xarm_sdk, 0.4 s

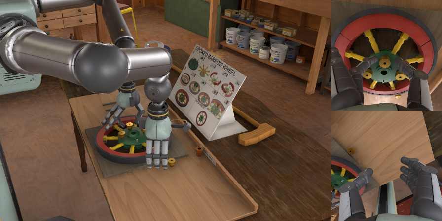R 407 -360 929, 0 0 -100, -49 -87 0, 64, tips 0 -42 145, 23 40 146, 0 40 146, -23 40 147. L 429 10 839, 0 0 -100, 100 -1 0, 37, tips 0 27 145, 23 -102 129, 0 -28 147, -23 -101 131. Base. Camera 84 -1168 1587, 34 80 -49, 92 -40 0
right.set_servo_cartesian([407.4, -359.8, 929.3, 180.0, -0.3, -29.2])
right.set_gripper_position(433)
right.move_thumb(0.0, -42.2, 144.8)
right.move_index(23.0, 39.5, 146.4)
right.move_middle(0.0, 39.7, 146.2)
right.move_ring(-23.0, 39.9, 147.0)
left.set_servo_cartesian([428.8, 9.6, 838.9, -179.8, 0.2, 89.6])
left.set_gripper_position(251)
left.move_thumb(0.0, 27.3, 144.7)
left.move_index(23.0, -102.4, 129.4)
left.move_middle(0.0, -27.6, 147.1)
left.move_ring(-23.0, -101.2, 130.5)
base.move(0.0, 0.0, 0.0)

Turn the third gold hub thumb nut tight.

right.set_servo_cartesian([407.2, -363.9, 927.3, 180.1, -0.1, -29.3])
right.set_gripper_position(432)
right.move_thumb(0.0, -42.8, 144.7)
right.move_index(23.0, 39.2, 146.4)
right.move_middle(0.0, 39.3, 146.1)
right.move_ring(-23.0, 39.8, 147.1)
left.set_servo_cartesian([423.1, 1.7, 838.6, -179.8, -0.1, 89.5])
left.set_gripper_position(238)
left.move_thumb(0.0, 27.5, 144.8)
left.move_index(23.0, -102.1, 129.4)
left.move_middle(0.0, -25.9, 146.1)
left.move_ring(-23.0, -103.1, 128.6)
base.move(0.2, 0.1, 0.0)
